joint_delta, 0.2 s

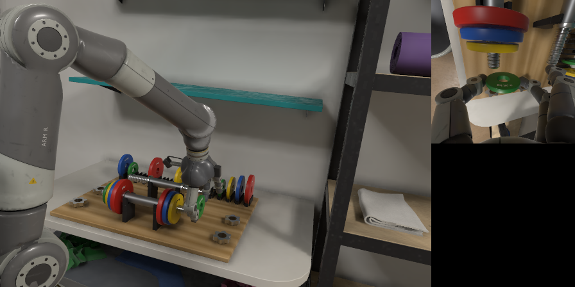R joints 20 0 -3 120 -3 53 -47, 512 -146 109, 30 2 -95, 95 7 30, 64, tips 0 -45 176, 30 94 177, 0 43 178, -30 94 177. Torso joints 602. Base. Camera -299 -486 522, 91 34 -24, 37 -92 9

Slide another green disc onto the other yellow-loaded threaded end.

R496489503527492491514485t500533490i500500500m500450481r500500500 B500500500
